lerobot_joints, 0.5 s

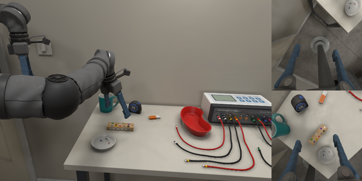R joints 80 35 -81 77 101 -96 70, 690 -233 930, 26 0 -97, 1 -100 0, 122. L joints 110 21 -94 110 -105 105 -146, 416 11 1074, 0 0 -100, -35 -94 0, 124. Camera 202 -815 1347, 67 64 -39, 70 -72 2
{"right_j1.pos": 80.3, "right_j2.pos": 35.3, "right_j3.pos": -81.2, "right_j4.pos": 76.8, "right_j5.pos": 100.7, "right_j6.pos": -95.6, "right_j7.pos": 69.9, "right_grip.pos": 98, "left_j1.pos": 109.5, "left_j2.pos": 20.8, "left_j3.pos": -93.9, "left_j4.pos": 109.8, "left_j5.pos": -104.8, "left_j6.pos": 105.0, "left_j7.pos": -145.8, "left_grip.pos": 100}

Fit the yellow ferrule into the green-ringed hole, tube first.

{"right_j1.pos": 75.2, "right_j2.pos": 33.4, "right_j3.pos": -81.3, "right_j4.pos": 73.1, "right_j5.pos": 95.2, "right_j6.pos": -89.7, "right_j7.pos": 66.0, "right_grip.pos": 36, "left_j1.pos": 109.5, "left_j2.pos": 20.8, "left_j3.pos": -93.9, "left_j4.pos": 109.8, "left_j5.pos": -104.8, "left_j6.pos": 105.0, "left_j7.pos": -145.8, "left_grip.pos": 100}
